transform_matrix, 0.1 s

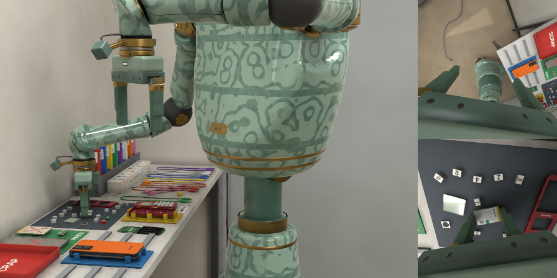R 254 -493 18, 0 0 -100, -51 -86 0, 49. L 442 134 360, 0 0 -100, 0 -100 0, 110. Base. Camera 1001 1070 503, -60 -78 -16, -79 61 0
right matrix: 0.862 -0.506 0.003 0.254 -0.506 -0.862 0.001 -0.493 0.002 -0.003 -1.000 0.018; gripper: 0.049
left matrix: 1.000 0.000 -0.001 0.442 0.000 -1.000 0.000 0.134 -0.001 0.000 -1.000 0.360; gripper: 0.110
base: 0.000 0.000 0.000

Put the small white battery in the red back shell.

right matrix: 0.884 -0.468 0.003 0.248 -0.468 -0.884 0.001 -0.487 0.002 -0.002 -1.000 0.039; gripper: 0.043
left matrix: 1.000 0.001 0.000 0.442 0.001 -1.000 0.001 0.135 0.000 -0.001 -1.000 0.360
